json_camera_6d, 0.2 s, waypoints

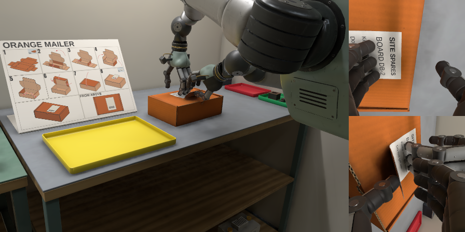R 80 -102 1067, -47 25 85, -30 -95 11, 18, tips 0 -18 145, 23 16 146, 0 17 147, -23 17 146. L 6 -114 1147, -8 93 36, -67 -32 67, 80, tips 0 49 145, 23 -49 147, 0 -48 147, -23 -45 147. Base. Camera 367, 5 -94 -33
{"right": {"position": [0.080, -0.102, 1.067], "rotation": [-0.830, 0.199, -0.521, -0.299, -0.947, 0.114], "gripper": 0.018, "thumb": [0.000, -0.018, 0.145], "index": [0.023, 0.016, 0.146], "middle": [0.000, 0.017, 0.147], "ring": [-0.023, 0.017, 0.146]}, "left": {"position": [0.006, -0.114, 1.147], "rotation": [-0.740, 0.183, -0.647, -0.668, -0.319, 0.673], "gripper": 0.080, "thumb": [0.000, 0.049, 0.145], "index": [0.023, -0.049, 0.147], "middle": [0.000, -0.048, 0.147], "ring": [-0.023, -0.045, 0.147]}, "base": [0.000, 0.000, 0.000]}

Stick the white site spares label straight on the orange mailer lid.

{"right": {"position": [0.080, -0.102, 1.066], "rotation": [-0.830, 0.199, -0.522, -0.301, -0.946, 0.119], "gripper": 0.018, "thumb": [0.000, -0.019, 0.145], "index": [0.023, 0.016, 0.146], "middle": [0.000, 0.017, 0.146], "ring": [-0.023, 0.017, 0.147]}, "left": {"position": [0.007, -0.106, 1.149], "rotation": [-0.743, 0.174, -0.647, -0.663, -0.326, 0.674], "gripper": 0.083, "thumb": [0.000, 0.049, 0.145], "index": [0.023, -0.050, 0.147], "middle": [0.000, -0.052, 0.147], "ring": [-0.023, -0.055, 0.147]}, "base": [0.000, 0.000, 0.000]}
